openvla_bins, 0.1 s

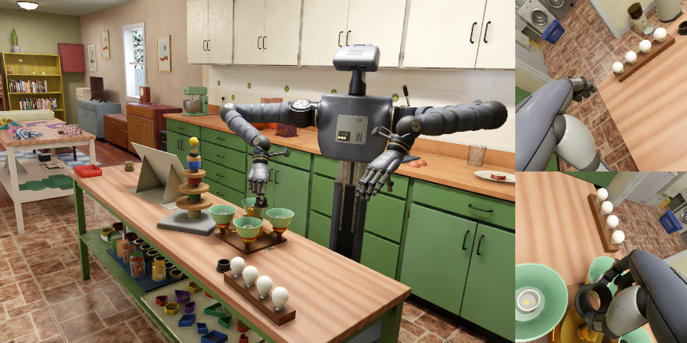R 17 106 1478, -4 97 25, -7 25 -97, 25, tips 15 20 124, 15 74 125, 7 45 62, -10 43 56, -22 42 51. L 353 67 1146, -3 97 25, 82 -12 56, 96, tips 15 22 117, 21 -116 118, 4 -117 119, -12 -117 116, -28 -112 97. Base. Camera 663, 3 -97 -26

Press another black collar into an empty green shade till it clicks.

139 132 132 128 116 124 25 128 128 128 128 128 128 128 128 128 128 128 128 128 128 128 128 128 128 128 128 128 255 128 128 128 128 128 128 128 128 128 128 128 128 128 128 128 128 128 128
